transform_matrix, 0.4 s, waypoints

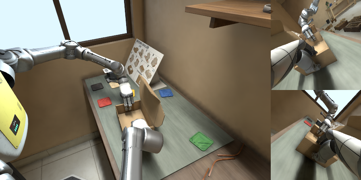R 549 -78 54, 7 31 -95, 13 94 32, 12, tips 17 38 132, 25 65 135, 6 66 134, -11 47 58. L 583 139 53, -4 -25 -97, 7 97 -25, 22, tips 15 -32 134, 26 -70 135, 7 -70 135, -10 -43 71. Base. Camera 362 -557 690, 31 76 -58, 91 -42 -6
right matrix: -0.988 0.134 0.072 0.549 0.150 0.939 0.310 -0.078 -0.026 0.318 -0.948 0.054; gripper: 0.012; thumb: 0.017 0.038 0.132; index: 0.025 0.065 0.135; middle: 0.006 0.066 0.134; ring: -0.011 0.047 0.058
left matrix: -0.997 0.066 -0.039 0.583 0.073 0.966 -0.247 0.139 0.021 -0.249 -0.968 0.053; gripper: 0.022; thumb: 0.015 -0.032 0.134; index: 0.026 -0.070 0.135; middle: 0.007 -0.070 0.135; ring: -0.010 -0.043 0.071
base: 0.000 0.000 0.000

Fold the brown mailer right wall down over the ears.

right matrix: -0.990 0.140 0.036 0.549 0.144 0.972 0.185 -0.075 -0.009 0.188 -0.982 0.035; gripper: 0.001; thumb: 0.017 0.048 0.129; index: 0.024 0.060 0.133; middle: 0.006 0.063 0.132; ring: -0.011 0.047 0.060
left matrix: -0.995 0.067 -0.072 0.581 0.083 0.968 -0.238 0.137 0.054 -0.242 -0.969 0.040; index: 0.026 -0.069 0.135; middle: 0.007 -0.069 0.135; ring: -0.010 -0.043 0.078
